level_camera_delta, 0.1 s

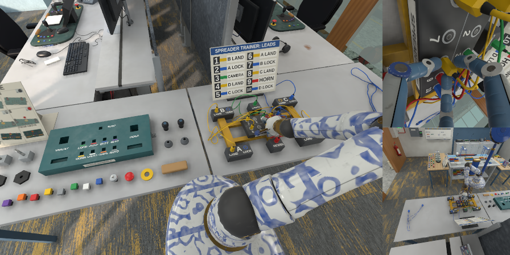R 395 714 527, 12 77 63, 15 -64 75, 23, tips 0 -16 145, 18 11 147, -18 11 147. Base. Camera 1585, 0 81 58, 100 0 0

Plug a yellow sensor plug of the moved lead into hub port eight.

R499492491500500500504t500491503i500499500m500500500
